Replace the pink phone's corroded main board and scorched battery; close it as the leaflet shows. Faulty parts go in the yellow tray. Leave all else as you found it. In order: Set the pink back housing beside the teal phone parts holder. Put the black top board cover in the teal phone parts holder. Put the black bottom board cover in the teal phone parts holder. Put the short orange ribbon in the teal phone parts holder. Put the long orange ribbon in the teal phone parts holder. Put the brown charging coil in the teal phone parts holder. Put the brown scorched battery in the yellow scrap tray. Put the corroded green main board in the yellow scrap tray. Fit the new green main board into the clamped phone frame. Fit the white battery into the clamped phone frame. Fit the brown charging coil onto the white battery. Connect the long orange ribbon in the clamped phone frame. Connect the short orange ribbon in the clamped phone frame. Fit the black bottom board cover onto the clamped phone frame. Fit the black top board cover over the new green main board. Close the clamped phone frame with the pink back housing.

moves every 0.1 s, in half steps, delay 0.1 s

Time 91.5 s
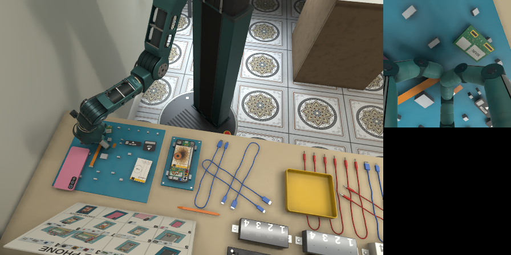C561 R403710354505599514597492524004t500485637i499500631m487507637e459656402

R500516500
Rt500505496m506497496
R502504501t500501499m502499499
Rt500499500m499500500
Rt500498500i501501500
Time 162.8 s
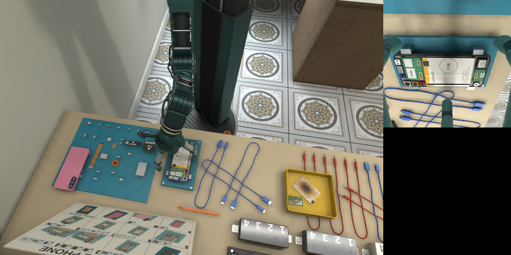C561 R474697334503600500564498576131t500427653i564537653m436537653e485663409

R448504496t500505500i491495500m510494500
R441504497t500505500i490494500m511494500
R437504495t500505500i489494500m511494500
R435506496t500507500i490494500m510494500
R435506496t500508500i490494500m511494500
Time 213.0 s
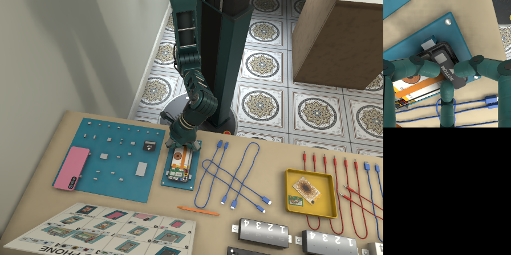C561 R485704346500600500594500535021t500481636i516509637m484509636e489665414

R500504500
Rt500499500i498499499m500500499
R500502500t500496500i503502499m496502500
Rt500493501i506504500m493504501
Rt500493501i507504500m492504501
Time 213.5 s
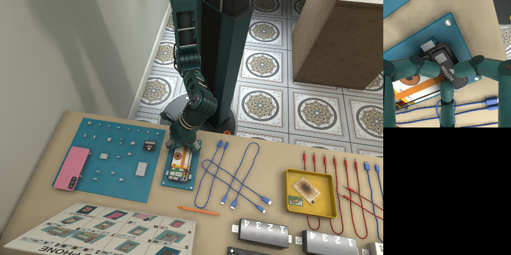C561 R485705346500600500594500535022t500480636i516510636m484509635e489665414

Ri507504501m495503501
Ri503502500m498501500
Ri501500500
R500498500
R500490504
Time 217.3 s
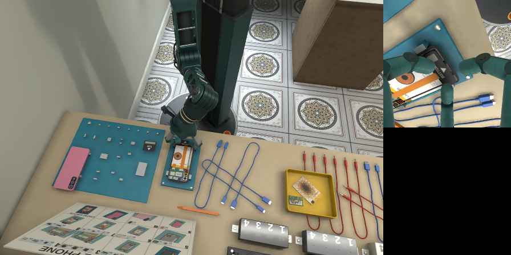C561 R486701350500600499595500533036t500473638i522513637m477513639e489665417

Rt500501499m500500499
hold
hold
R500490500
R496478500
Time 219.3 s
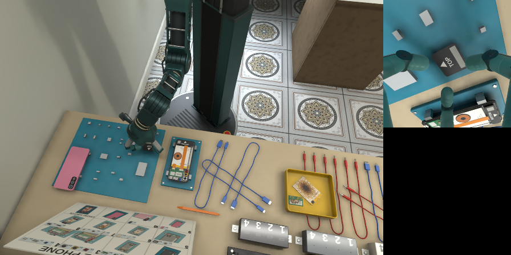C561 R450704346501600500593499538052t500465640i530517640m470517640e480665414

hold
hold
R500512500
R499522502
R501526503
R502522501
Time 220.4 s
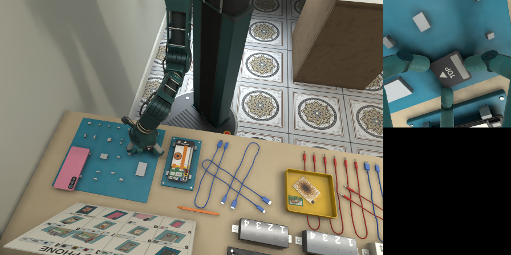C561 R450711346500600500593500538049t500467638i529516638m472516638e481665416

Rt500501500i496498499m504498499
hold
R500500500t500503498i495497498m504498498
R500498500m504498498
hold
R500498500t500503498i496498498m504498498
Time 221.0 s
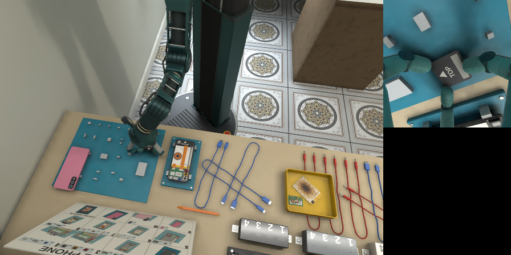C561 R450711346500600500593500538045t500469637i526515637m474515636e481665416

R500496500t500503498
R500490500
R500486500
R500484500t500504499i494497498m505497498
R500484500
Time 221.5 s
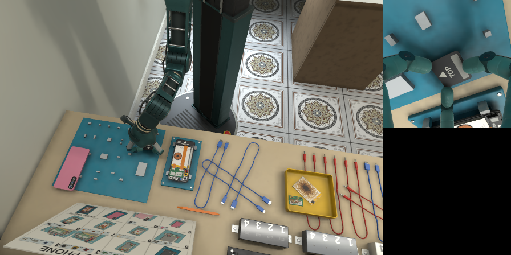C561 R450708346500600500593500538044t500469636i526515636m474515636e481665415

R500488500
hold
hold
hold
R502492496
R506480492
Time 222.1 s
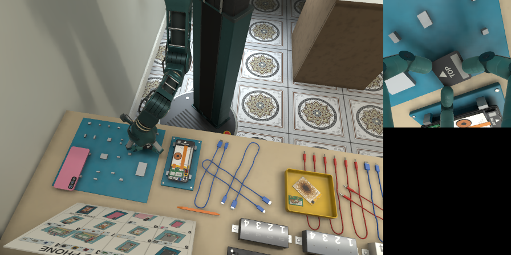C561 R450706346500600500593500538043t500470637i526515637m474515636e480665415

R516474481
R529474470
R544476453500502500500
R554480440
R563486431
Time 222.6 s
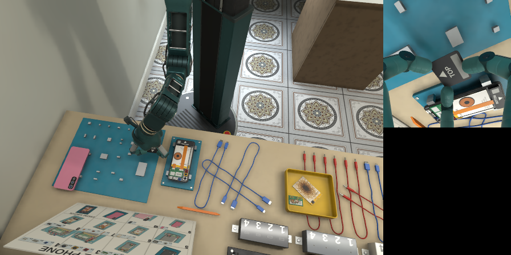C561 R457700338500600500593500537043t500470637i526515637m474515636e481663408

R566494428500502500500
R562500433
R555504441498502499500
R544506453
R534510464
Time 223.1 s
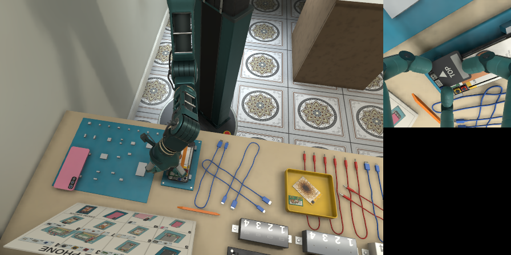C561 R472700321500600500594500535043t500470637i526515637m474515636e486656393

R522512475
R515510483
R507508490
R504506497
hold
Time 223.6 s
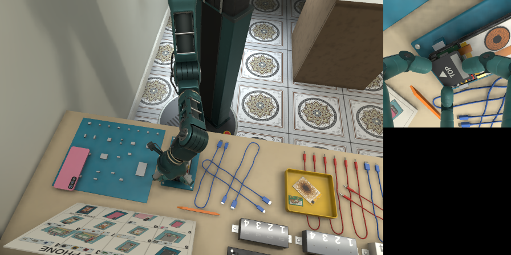C561 R477702316500600500594500535043t500470637i526515637m474515636e489652387

hold
hold
R500506500
R500512500500502500500
R499512502
R500508500
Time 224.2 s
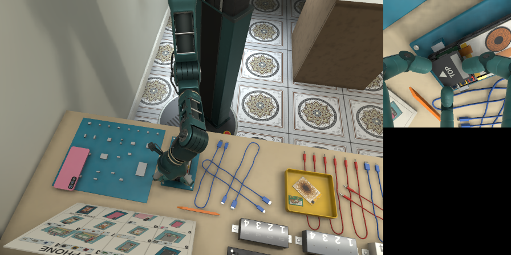C561 R477704316500600500594500535043t500470637i526515637m474515636e489653388

hold
R500502500
Rt500502499i497498499m503498499
Rt500499501i501501502m499501502
Rt500496503i504502503m496502503
Ri505503503m495503503
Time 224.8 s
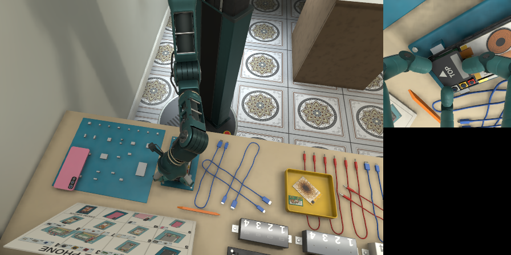C561 R477705316500600500594500535044t500469637i526515637m474515637e489653388

Rt500495502i506503503m494503503
Rt500498501i505503503m497501502
hold
Ri504502502
R501496503m498501501
R501488503i504502502m498501501
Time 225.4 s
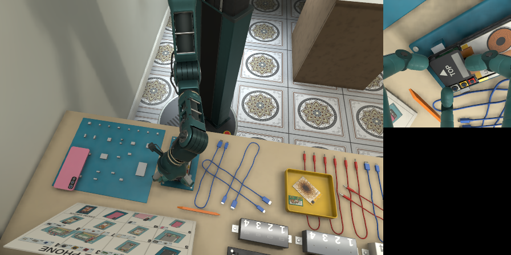C561 R477704316500600499594500535052t500465640i530517639m471517640e489653387

R500482504502502501500i502501501
R499480506500504500500t500503497i496498496m502499496
R500484504500504500500t500509496i491495495m508496496
R501492503t500512497i488493496m511494497
R500496500t500508499i490494499m510494499
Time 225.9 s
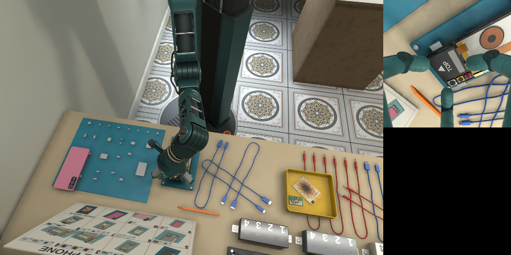C561 R477701317500600500595500533049t500468638i529517638m472516638e489653388

Rt500504500i495497500m505497500
Ri495497500m505497500
Rt500504500
Rt500504499i498499498m502499498
Rt500501500i499499500m501499500
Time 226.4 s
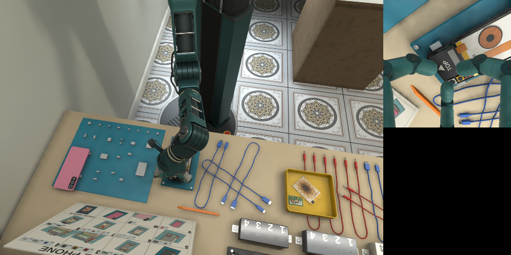C561 R477700317500600500595500532026t500477637i518510637m482510637e489653388

Rt500499499i498499499m502499499
R500506500500504500500t500501501i499500501m500500501
R499514502500506500500t500502499i498499499m502499499
R499518502t500502500i500500501m499500500
R500518500500502500500
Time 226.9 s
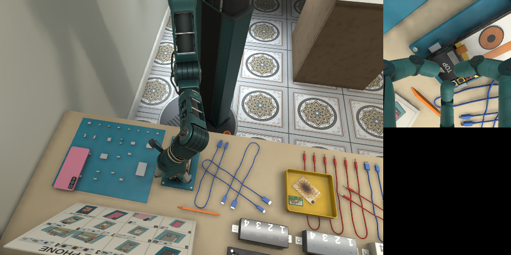C561 R477702317500600500595500530021t500480636i516509636m484509636e489653387

R500516500
R500514500
hold
R500504500500498500500
R500504500500496500500
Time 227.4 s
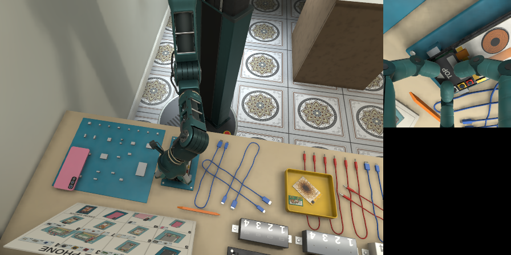C561 R477705317500600500596500530022t500481636i516509636m483510636e489653388

R500506500500494500500t500500501
R500512500i501500500m500500501
R500518500
R500522500t500499501
R500526500
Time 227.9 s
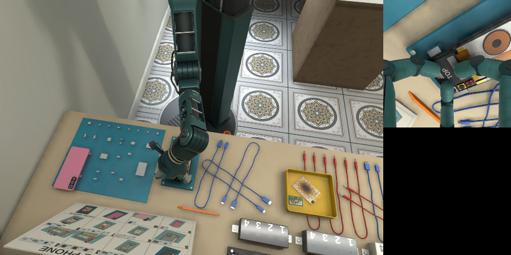C561 R477705317500600499595501532021t500481636i517510635m484510636e489653388

Ri501500502
R500520500i501501502
R500510500t500501500i498499500m502499499
R500496500t500503499i495497498m505497498
R500484500t500504498i494497497m506497497
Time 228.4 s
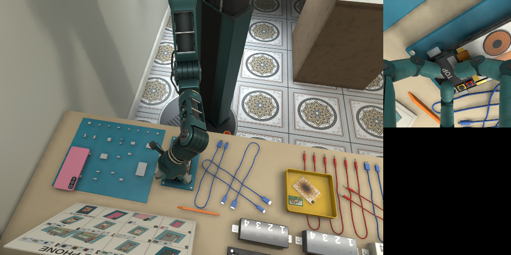C561 R477705317500600499595500532020t500482635i516509635m484509635e489653388

R500474500i496497498
R501474503t500497502i504502503m496502503
R499480502
R500490500
hold
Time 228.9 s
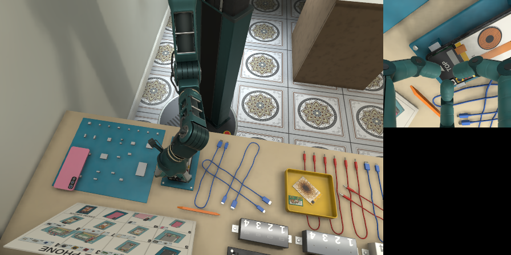C561 R477700317500600500595500532020t500482636i516509636m485509636e489653388

hold
hold
R497488501
R495478502
R479472502
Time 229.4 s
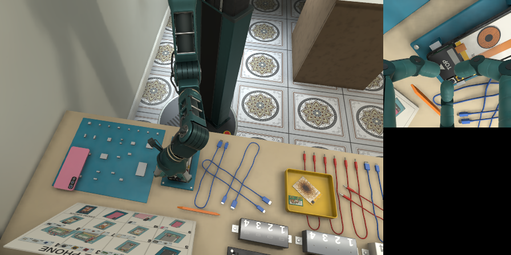C561 R477699317500600500595500532022t500481636i517510636m484509636e489653388

R458472508t500497500i502501500m497502500
R435476512t500492500i507504500m492504500
R418482514t500487501i511507501m488507501
R406488517t500486506i515508508m485508508
R398492519t500483516i516509516m484509516
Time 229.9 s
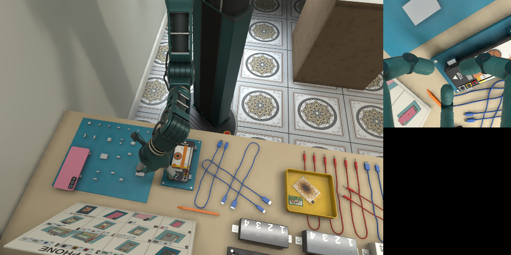C561 R462693320500600500595500532041t500471637i525514637m475514637e484653389

R395498520t500482514i515508513m485509513
R393502519t500482509i515509508m485509508
R393504519t500486502i512507502m488507502
R393504519
R393506519
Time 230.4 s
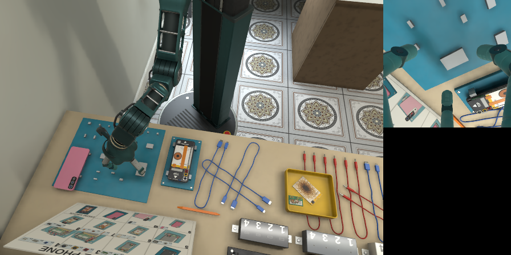C561 R435693325501600500595499532093t500445653i547527652m453527653e472654391

R394508517
R396510518
R395512520
R395512520
R396516518
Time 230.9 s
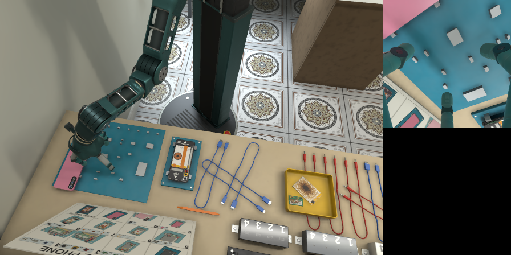C561 R408695331501600500595499532098t500443652i549529652m450529652e459650391

R406516517
R418516514
R435514512
R451514508
R468514506
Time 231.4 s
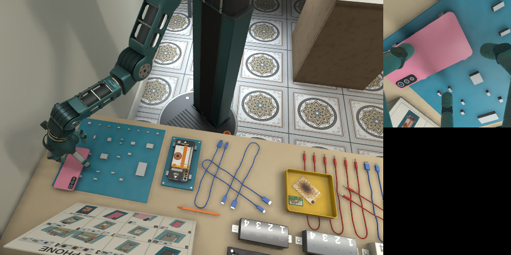C561 R386699335501600500595499532098t500443652i550529652m450529652e447643390

R478512504
R487508503
R494504499
R500502500
hold
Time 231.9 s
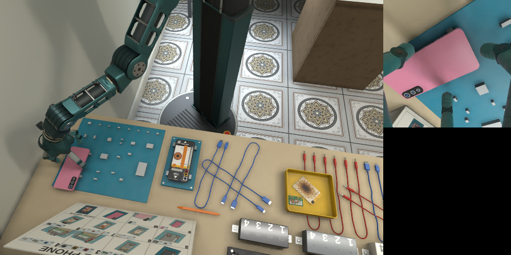C561 R382702335500600500595500532098t500443652i550529652m450529652e443641390

hold
R500500500
R500502500
R500512500
R500520500
R500524500
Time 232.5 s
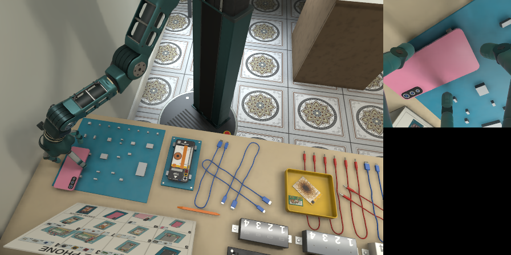C561 R382703336500600500595500532098t500443652i550529652m450529652e443641390

R499522502
R499516502
R500510500
hold
R500502500
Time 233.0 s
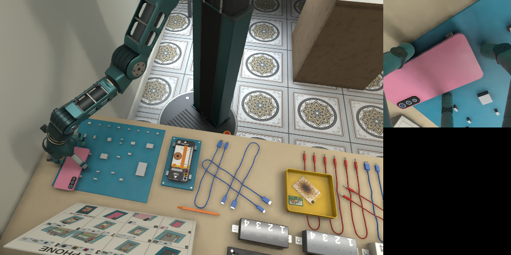C561 R382707336500600500595500532098t500443652i550529652m450529652e443640390

hold
Rt500506500i495497500m504497500
hold
Rm504497500
Rt500505500i495497500m504497500
Rm504497500
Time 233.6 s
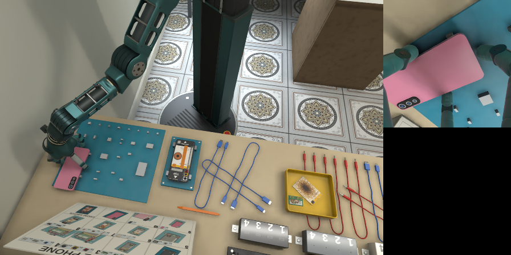C561 R382708336500600500595500532088t500448652i545526652m454527652e443640390

Rt500501500i499499500m501499500
Rt500504500i495497500m506497500
Rt500507499i491495499m511494499
Rt500509499i489494499m513493499
Rt500509499
R500498500
R500494500
R500490500
R500486500
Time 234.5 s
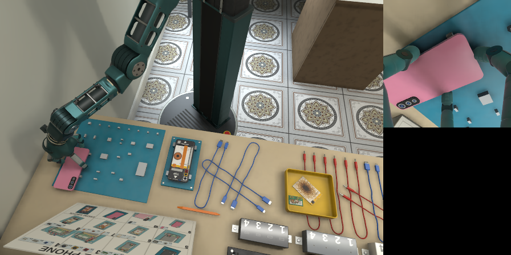C561 R382707336500600500595500532082t500450652i541524652m456525653e443640390

R500484500
R500482500
R500486500
R500492500
hold
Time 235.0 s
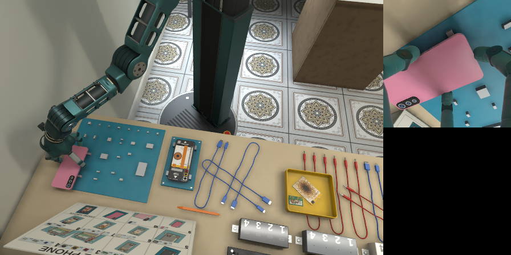C561 R382703336500600500595500532082t500450652i541524652m456525653e443641390

hold
Rm511492499
R503494499m511492499
R509486500m511492498
R524482501m511492498
R542482501m511492498
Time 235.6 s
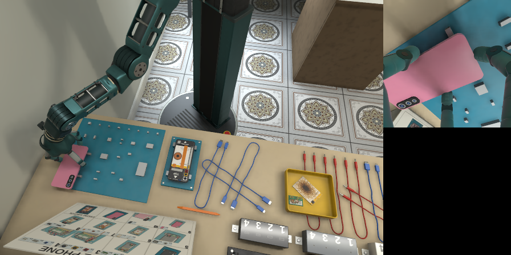C561 R383701336500600500595500532082t500450652i541524652m456525653e444641390

R563484503m510492499
R580484505m510492499
R594488506m510492499
R603490506m510492498
R608492509m510491498
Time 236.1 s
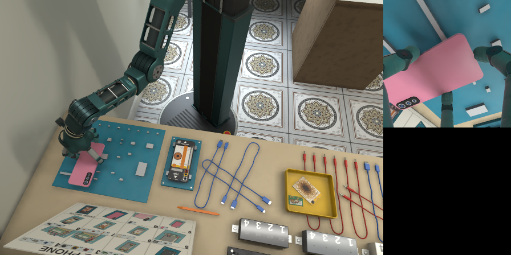C561 R402697336499600499595501532082t500450652i541524652m456525653e455651395

R611494508m510491498
R611498508m510491499
R610500505m510491499
R610500505m510491499
R609500507m510491499
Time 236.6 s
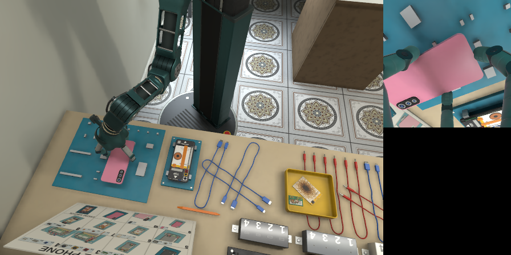C561 R431696338499600499595501532082t500450652i541524652m456525653e470659401

R611502508m510491499
R611504508m510491499
R609506507m510491498
R609506507i492494499m510491498
R603508506m510491498
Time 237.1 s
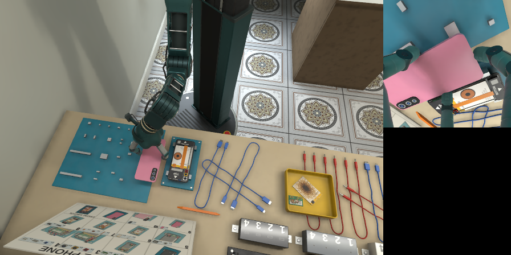C561 R459697339499600499595501532082t500450652i541524652m456525653e481662406

R592508505m510491499
R577508504m510491499
R561508504m510491499
R546510503m510490499
R532508503m510490499
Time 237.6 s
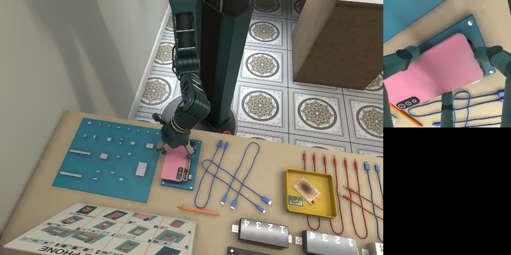C561 R480699340500600500595501532082t500450652i541524652m456525653e488663408

R520506501i492495499m510490498
R509506500i492495499m510490498
R503504499i492495499m510490498
Ri492495499m510490498
Ri492495499m510490499
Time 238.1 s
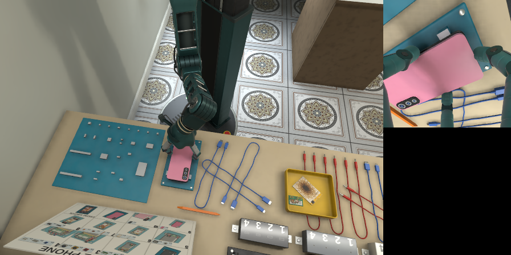C561 R484701340500600500595500532082t500450652i541524652m456525653e490663408

Rt500509499i492495499m509490499
Ri492495499m509490499
R500504500i493495499m510490498
R500508500i493495499m510490498
R500512500i493495499m510490498
R500510500i493495499m510490498
R500506500i493495499m509490498
R500504500i492494499m509490499
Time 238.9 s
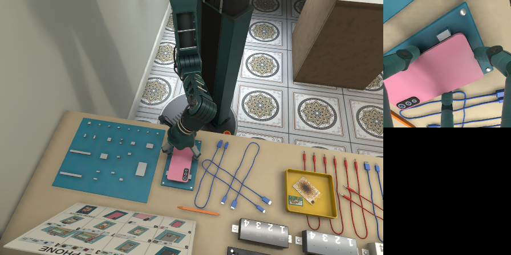C561 R484703340500600500595500532082t500450652i542524652m456525652e490663409

Rt500505500i496497500m505495500
Rt500499500i500500501m500500501
Ri501501500m499500500
Rt500498500i501501500m499501500
Rt500498500i502501500m499501500
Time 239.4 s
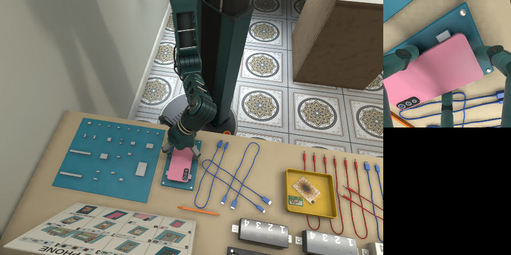C561 R484703340500600500595500532086t500449653i543525653m454526653e490663409

Rt500497500i502501500m498501500
Rt500494500i506504500m495503500
Rt500496500m496502500
hold
hold
R500498500
